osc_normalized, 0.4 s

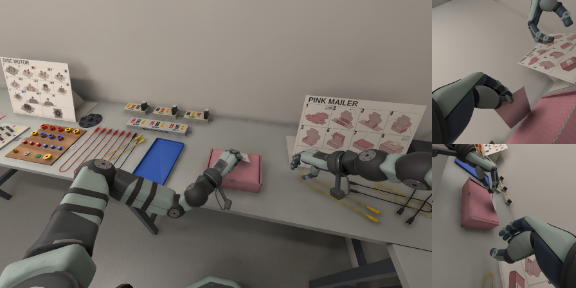R 495 -195 966, 11 9 -99, 70 71 14, 30, tips 13 18 105, 18 60 105, 3 61 105, -11 61 102. L 529 1 943, 71 -41 -57, -49 28 -82, 0, tips 13 -37 105, 17 -45 105, 4 -44 105, -10 -44 101. Base. Head 10 47. Camera 134 13 1443, 67 12 -73, 17 -98 0

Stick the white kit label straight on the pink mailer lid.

[0.255, 0.428, -0.208, -0.103, 0.096, 0.266, 0.27, 0.000, 0.000, 0.000, 0.000, 0.000, 0.000, 0.000, 0.000, 0.000, 0.000, 0.000, 0.000, -0.127, -0.005, -0.235, 0.000, 0.000, 0.000, 1.00, 0.000, 0.000, 0.000, 0.000, 0.000, 0.000, 0.000, 0.000, 0.000, 0.000, 0.000, 0.000, 0.000, 0.000, 0.000, 0.000, 0.000]
